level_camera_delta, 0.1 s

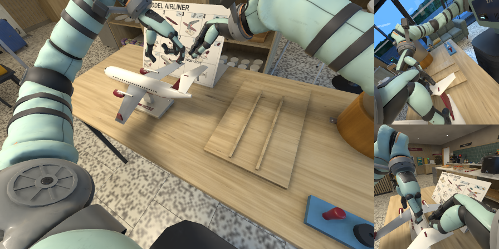R -6 207 392, -73 67 -11, -15 0 99, 0, tips 11 33 103, 18 40 105, 3 41 105. L -79 221 386, -7 99 -13, -97 -3 25, 39, tips 12 -4 96, 13 -75 97, 5 -36 62. Base. Head 32 42. Camera 471, -9 79 61, 99 11 0

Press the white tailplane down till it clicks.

R502496500t500502499i501501500m501500500 L500500500500500500501t500501501i500499501m500500500 B500500500 E499500
